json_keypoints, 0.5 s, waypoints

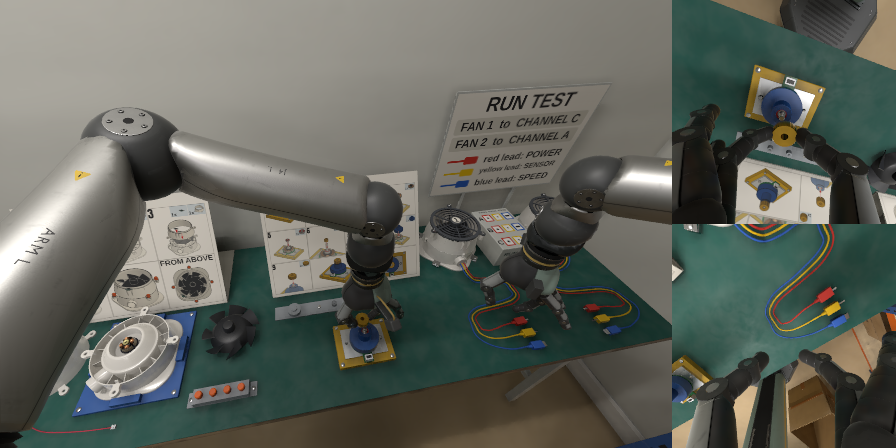R 457 -365 132, -1 -1 -100, -34 -94 1, 34, tips 0 -27 145, 23 102 129, 0 25 147, -23 102 129. L 435 -60 109, 0 -1 -100, -39 92 -1, 22, tips 0 21 144, 23 -78 145, 0 -18 146, -23 -78 145. Base. Camera 138 -4 655, 74 0 -68, 0 -100 0
{"right": {"points": [457.5, -364.2, 251.5, 466.0, -340.1, 131.2, 447.7, -390.6, 131.8], "thumb": [0.0, -26.5, 144.9], "index": [23.0, 102.5, 129.1], "middle": [0.0, 24.9, 146.7], "ring": [-23.0, 102.3, 129.0]}, "left": {"points": [435.1, -58.8, 229.5, 427.0, -40.9, 109.3, 443.4, -79.5, 109.7], "thumb": [0.0, 21.4, 144.0], "index": [23.0, -78.2, 144.8], "middle": [0.0, -18.2, 146.1], "ring": [-23.0, -78.0, 145.1]}, "base": [0.0, 0.0, 0.000]}

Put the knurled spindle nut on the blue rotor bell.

{"right": {"points": [457.7, -363.3, 251.6, 466.3, -339.1, 131.3, 447.9, -390.0, 131.9], "thumb": [0.0, -27.1, 144.8], "index": [23.0, 102.4, 129.2], "middle": [0.0, 25.0, 146.6], "ring": [-23.0, 101.9, 129.3]}, "left": {"points": [430.7, -65.6, 220.7, 425.2, -55.6, 100.5, 436.4, -80.3, 101.0], "thumb": [0.0, -7.6, 129.1], "index": [23.0, -77.8, 145.0], "middle": [0.0, 24.8, 119.1], "ring": [-23.0, -77.7, 145.3]}, "base": [0.1, 0.1, 0.000]}
